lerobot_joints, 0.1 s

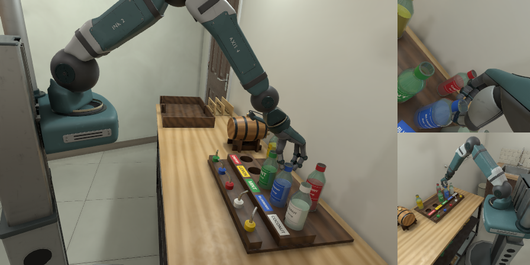R joints 35 44 98 1 -16, 581 -352 184, -6 -16 -99, 93 -37 0, 20, tips 15 29 124, 24 64 125, 6 64 125. Torso joints 781. Base. Camera -22 -701 540, 53 75 -39, 83 -55 8
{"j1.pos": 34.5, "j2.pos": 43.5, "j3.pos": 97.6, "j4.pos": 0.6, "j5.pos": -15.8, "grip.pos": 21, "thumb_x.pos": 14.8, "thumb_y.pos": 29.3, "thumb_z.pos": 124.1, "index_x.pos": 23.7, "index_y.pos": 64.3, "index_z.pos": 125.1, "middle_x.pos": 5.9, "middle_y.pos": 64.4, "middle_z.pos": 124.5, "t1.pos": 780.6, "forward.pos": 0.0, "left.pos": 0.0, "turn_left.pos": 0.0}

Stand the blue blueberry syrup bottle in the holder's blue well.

{"j1.pos": 34.4, "j2.pos": 43.3, "j3.pos": 97.8, "j4.pos": 0.6, "j5.pos": -15.9, "grip.pos": 6, "thumb_x.pos": 15.3, "thumb_y.pos": 45.2, "thumb_z.pos": 119.5, "index_x.pos": 22.5, "index_y.pos": 56.7, "index_z.pos": 122.9, "middle_x.pos": 5.7, "middle_y.pos": 56.7, "middle_z.pos": 121.7, "t1.pos": 780.7, "forward.pos": 0.0, "left.pos": 0.0, "turn_left.pos": 0.0}
